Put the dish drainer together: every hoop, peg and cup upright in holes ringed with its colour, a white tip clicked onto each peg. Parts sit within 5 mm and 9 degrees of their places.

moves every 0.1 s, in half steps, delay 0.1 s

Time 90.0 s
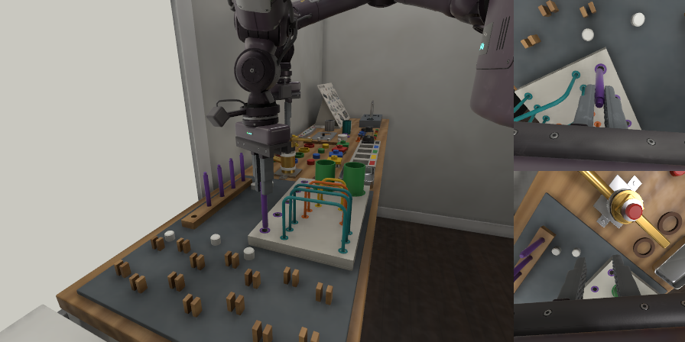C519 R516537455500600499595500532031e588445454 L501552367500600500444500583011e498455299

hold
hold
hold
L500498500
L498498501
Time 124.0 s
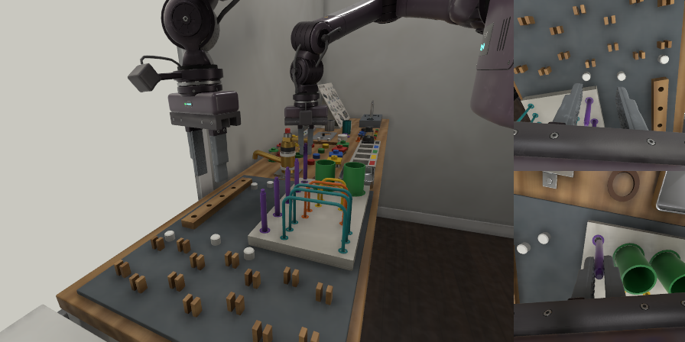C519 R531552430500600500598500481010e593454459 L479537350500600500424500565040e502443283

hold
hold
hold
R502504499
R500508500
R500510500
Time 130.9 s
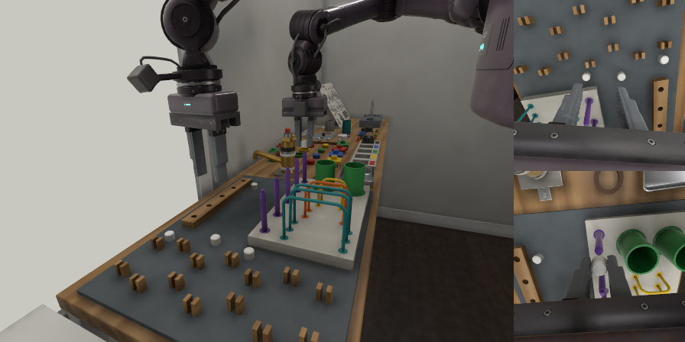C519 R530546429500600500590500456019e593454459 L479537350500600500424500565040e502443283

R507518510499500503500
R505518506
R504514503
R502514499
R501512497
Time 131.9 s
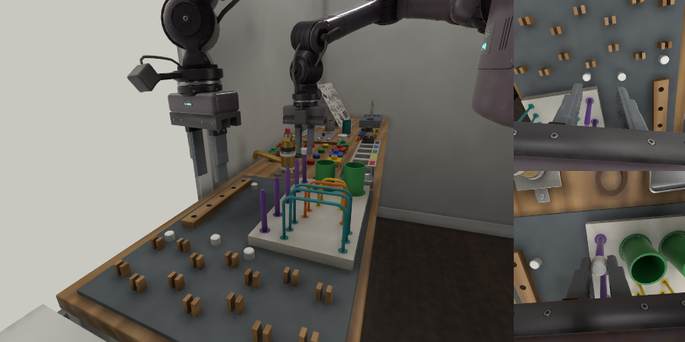C519 R530552430499600500590501456019e594456460 L480537350500600500424500565040e502443283

R505504502
R504502500
hold
hold
hold
R502502499499500498513
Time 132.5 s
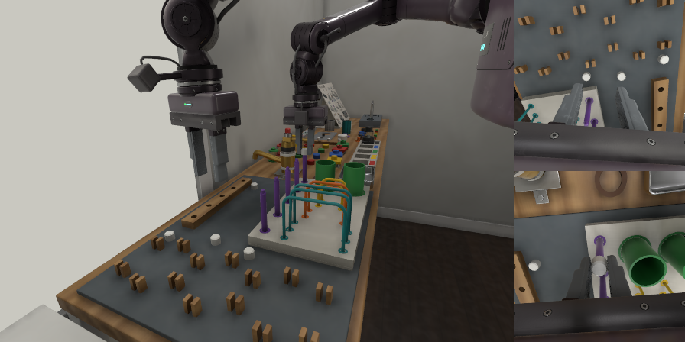C519 R531552431499600500590501456019e594456460 L479537350500600500424500565040e502443283

hold
hold
hold
hold
hold
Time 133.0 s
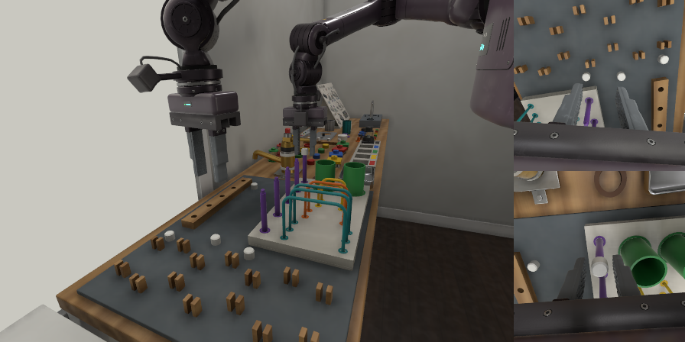C519 R531553431500600499590500456032e593456460 L479537350500600500424500565040e502443283

R504488498
R504470498
R500454500501498502508
R495442498500492500500e500468491
R485452501500478500500e488464484
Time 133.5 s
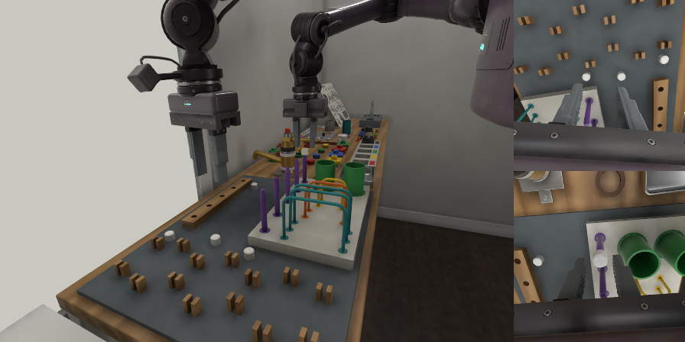C519 R531545431499600500591501458032e595454460 L479537350500600500424500565040e502443283

R470482502500462500500e471478481
R460512504502452499500
R456528506502446499500
R455534504500444500500
R457534503500444500500
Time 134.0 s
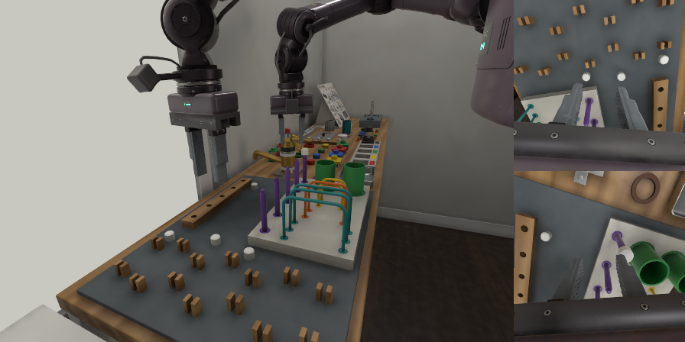C519 R521545432500600500600500498040e588449455 L479537350500600500424500565040e502443283

R457532503501444502500
R456532506501444502500e451508468
R456534506500446500500e451516468
R455532504500444500500e456532475
R457534503501444502500e456538475
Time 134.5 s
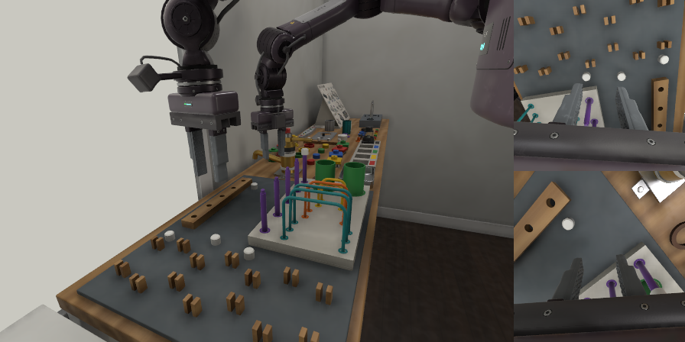C519 R508555434500600500587500549040e575452448 L479537350500600500424500565040e502443283

R458534505501444502500e456532468
R458534505500446500500e456538466
R460538504500448500500e457542463
R468540502501456502500e464544467
R481536503501474502500e477540480
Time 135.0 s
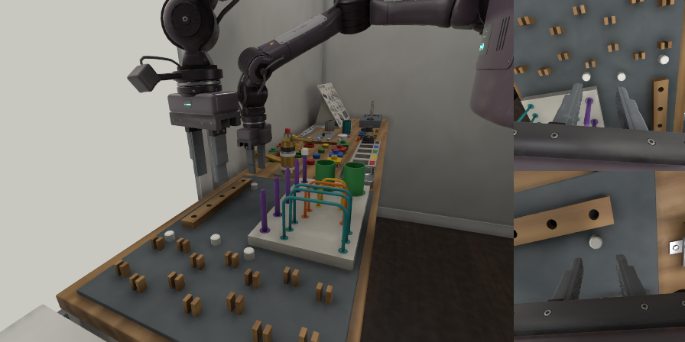C519 R495566436500600500552500586040e564462440 L479537350500600500424500565040e502443283

R494526501500488500500
R503512501
hold
hold
R502498499
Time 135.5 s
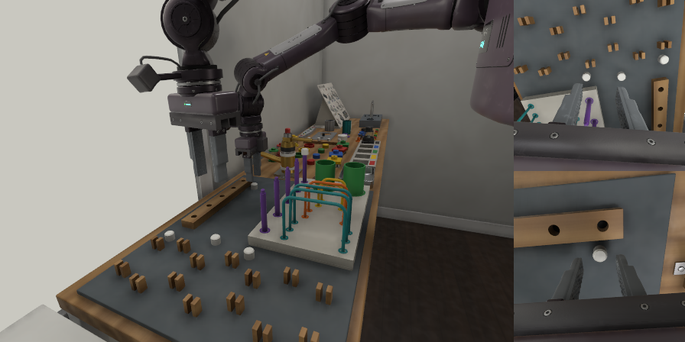C519 R494570436500600500544500590040e561467438 L479537350500600500424500565040e502442283

R502504499
R503514501
R503522501
R503526501
R503524501501500502460
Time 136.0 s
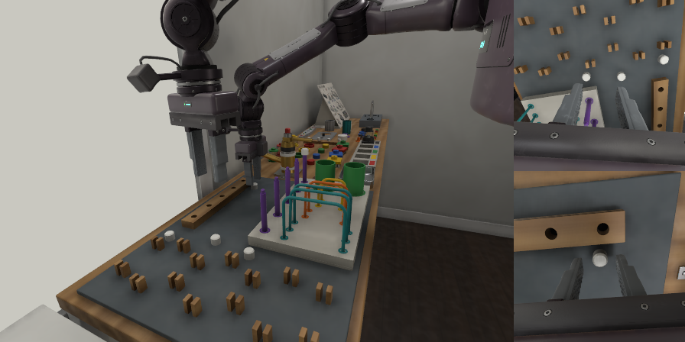C519 R493574436500600500544500590040e561469437 L479537350500600500424500565040e502442283

R504522500
R504516500
hold
R502500499
hold
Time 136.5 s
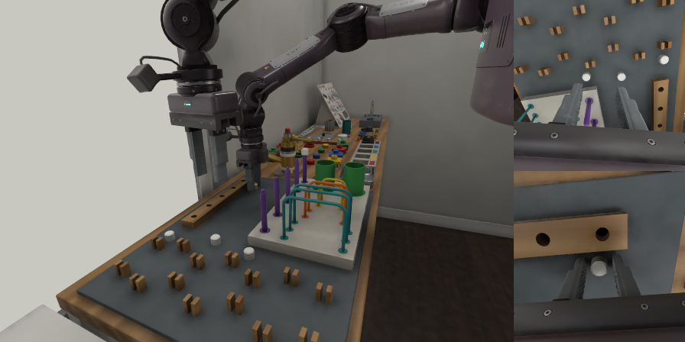C519 R493579436500600501544500590024e560473436 L479537350500600500424500565040e502442283

hold
hold
hold
R504482500
R504462500
R504440498
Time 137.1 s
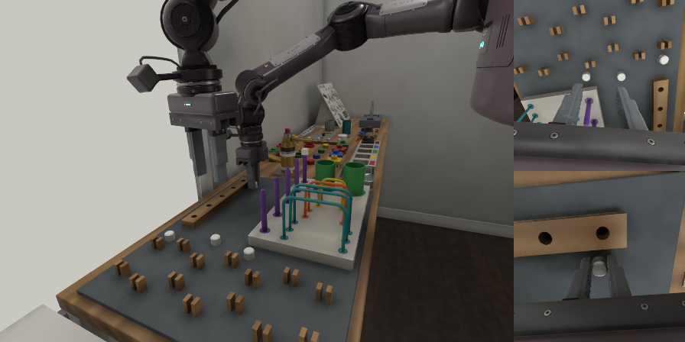C519 R493576436500600501544500590019e560472437 L479537350500600500424500565040e502442283

R507426496498504501500
R523420484499516498500
R544422472499530498500
R561434457500542500500
R573448449500552500500
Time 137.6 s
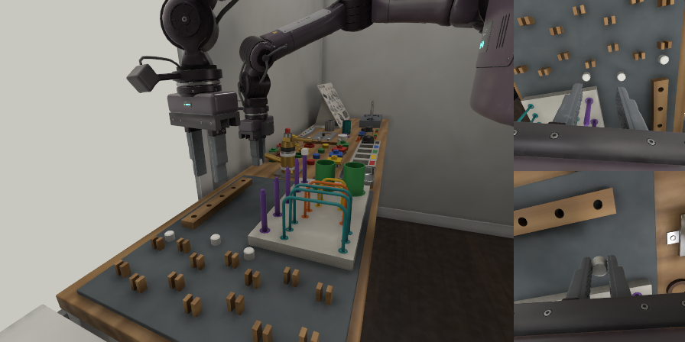C519 R499556432499600500558500581019e567460443 L479537350500600500424500565040e502442283

R577452444500556500500e544476530
R576454445500556500500e537462517
R572462447499552498500e529464510
R562474454499546498500e523470506
R542496468499532498500e508480498
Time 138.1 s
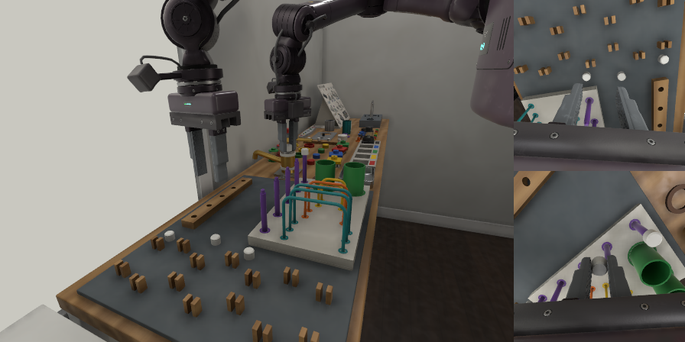C519 R519545417499600501590501543019e580452451 L479536350500600500424500565040e502443283

R523514484499516498500e498494496
R510512493
hold
R502500499
hold
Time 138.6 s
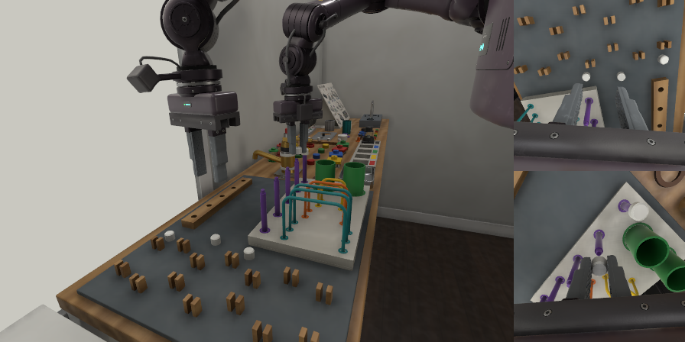C519 R524546414500600500594500533019e581449451 L479537350500600500424500565040e502443283

R503500501
R500508504
R498516510498502501500
R499518507
R501514502
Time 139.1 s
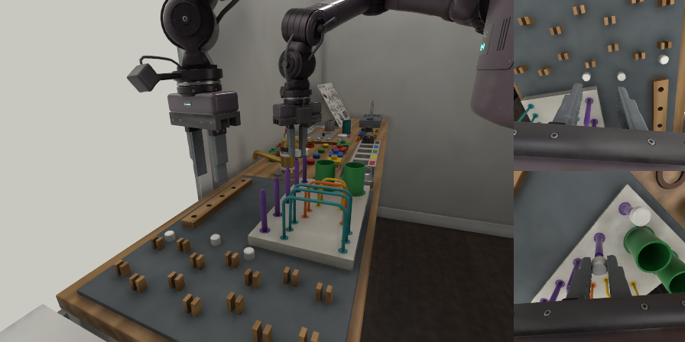C519 R523549415500600500595500532019e581451452 L479537350500600500424500565040e502443283

R502512499
R502512499
R502516499
R504518498
R504518500
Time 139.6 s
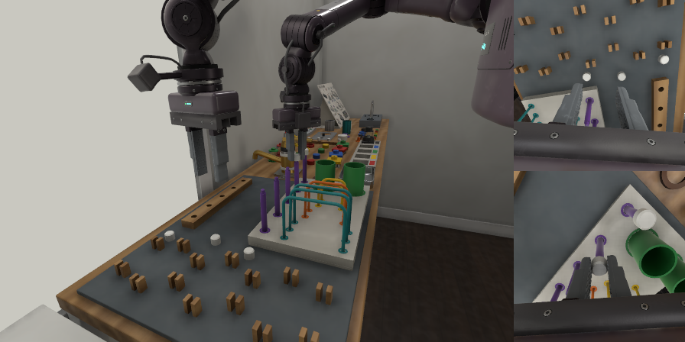C519 R523551415499600500595501532019e580452452 L480536350500600500424500565040e502443283

hold
R504512500
R505510502
R505508502
hold
hold
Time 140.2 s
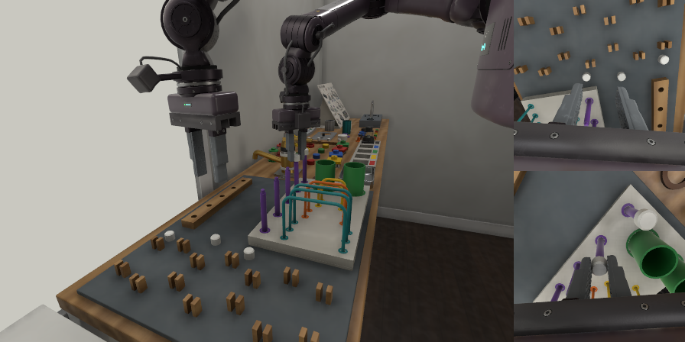C519 R523551415499600499595501532019e580452452 L479537350500600500424500565040e502443283

R506508499500500500513
hold
R504508500
hold
hold
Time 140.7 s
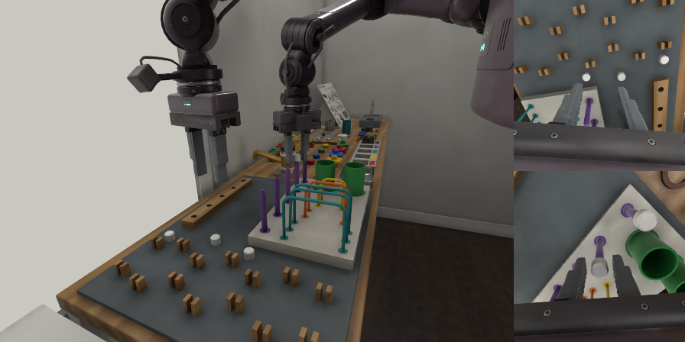C519 R523553415499600499595501532032e580453452 L479537350500600500424500565040e502443283

hold
R504490498
R502476499
R502470499
R504472498502500499500
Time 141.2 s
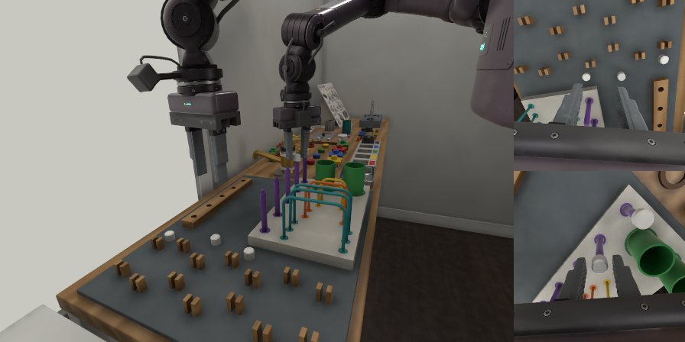C519 R523549415499600499595501532032e581452452 L479537350500600500424500565040e502443283

R504480498
R502490499
hold
hold
R502500499500500500468
hold
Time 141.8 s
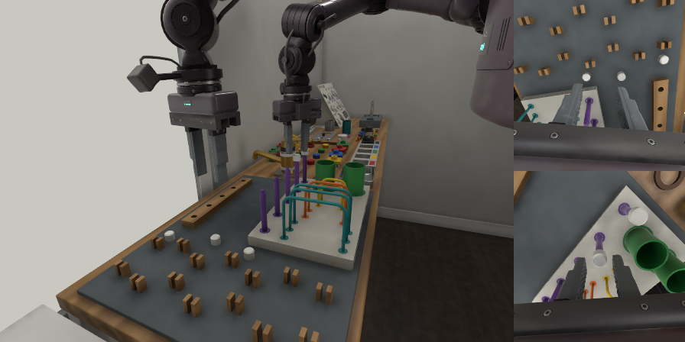C519 R523546415500600500595500532032e582450452 L479537350500600500424500565040e502443283

hold
hold
hold
hold
hold
hold
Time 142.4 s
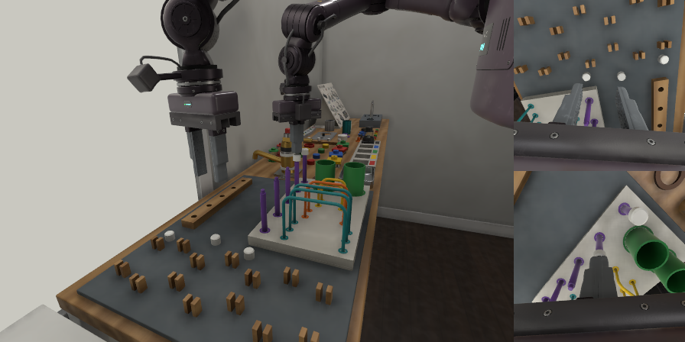C519 R523546415500600500595500532000e581450452 L479537350500600500424500565040e502443283

R504502498
R502510499
R502518499
R502522499
R504528500
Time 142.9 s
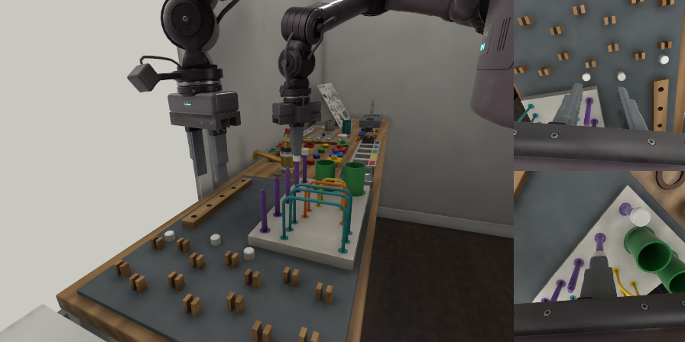C519 R523548415499600500595500532000e581451452 L479536350500600500424500565040e502443283

R505538502
R504534503e490512498
R508534503e493510499
R509526505
R509512505
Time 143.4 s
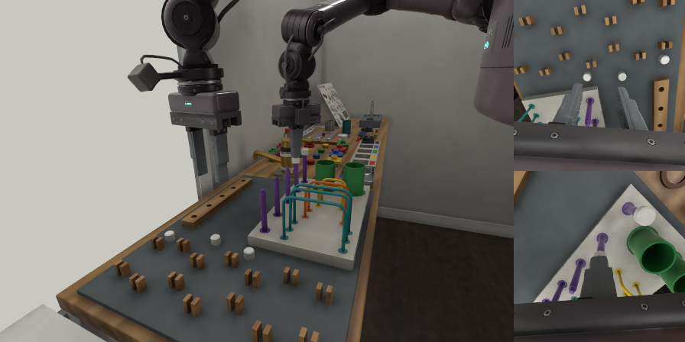C519 R522549414498600500595502532000e580451451 L480536350500600500424500565040e502443283

R509506505
R507504501
R506504499500500500500
hold
hold
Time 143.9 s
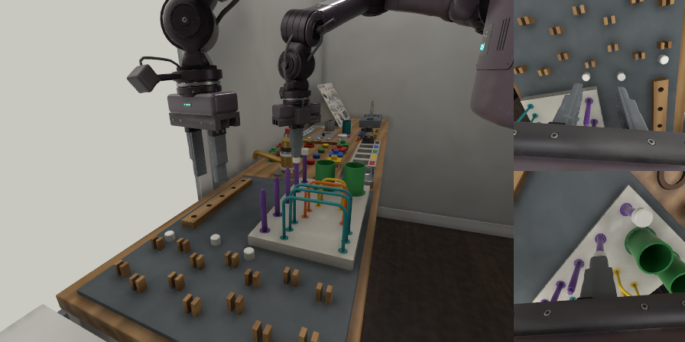C519 R523549415499600500595500532000e581451452 L479537350500600500424500565040e502443283

R505486502 L491510509
R509464505500500500530 L478522518
R521440521 L462536527
R539432539e555466517 L451548537
R559446558e577460520 L445556543
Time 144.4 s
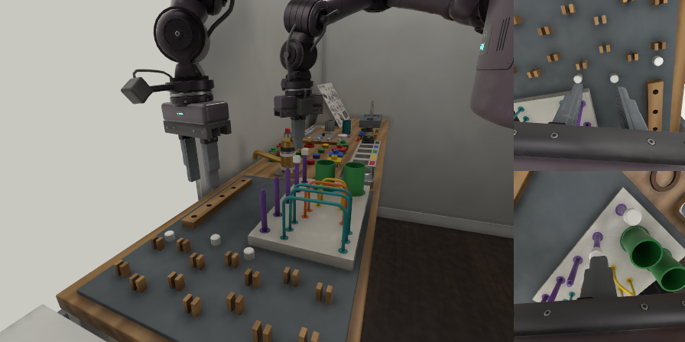C519 R525541417499600500595501532000e585448453 L474541354501600500424500565040e501446288

R573468571e588478526 L440558545
R577484576e591502531 L439560548e498564586
R578494578 L438562546e502574586
R575500575 L442564542e511584590
R568506567 L452562535e523586593
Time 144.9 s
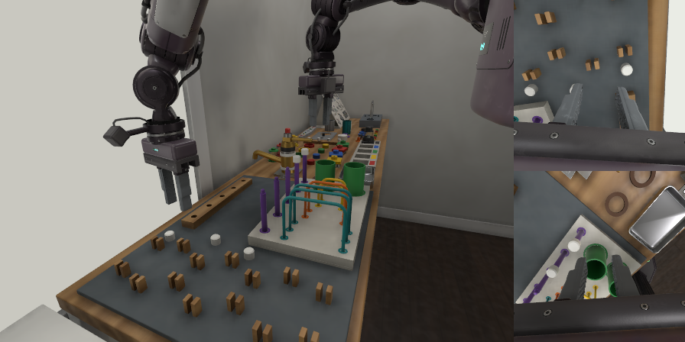C519 R544533436499600499595501532030e611445461 L457558366501600500424501565040e499460310

R551514544 L470550521
R529520523 L485534510
R512512507 L494518501
hold
hold
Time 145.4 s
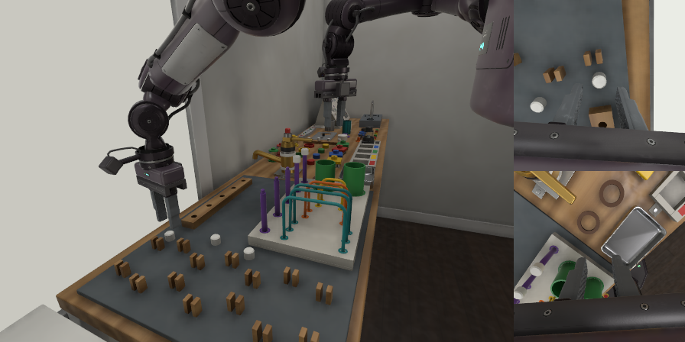C519 R555537447499600499595501532030e625451464 L449570373501600500424500565040e504475325

R501500497
hold
hold
L504498494
R500498496 L505498491
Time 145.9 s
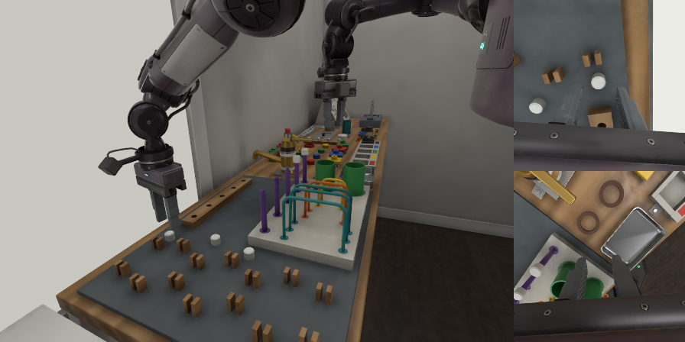C519 R555537447499600500595501532030e625451464 L449570373500600500424500565040e504475325

hold
hold
R501498497
hold
L505504496
L505514496
